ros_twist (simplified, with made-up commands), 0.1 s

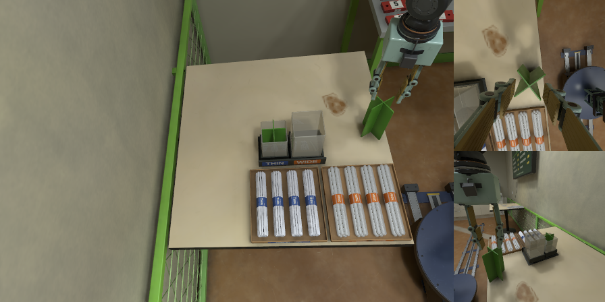R 491 -337 216, 1 0 -100, -97 26 -1, 59. Camera 857 323 1070, 13 -49 -86, -99 -2 -13

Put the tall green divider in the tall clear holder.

twist: {linear: {x: 0.000, y: -0.001, z: 0.000}, angular: {x: 0.00, y: 0.00, z: 0.00}}
gripper: {position: 0.059}
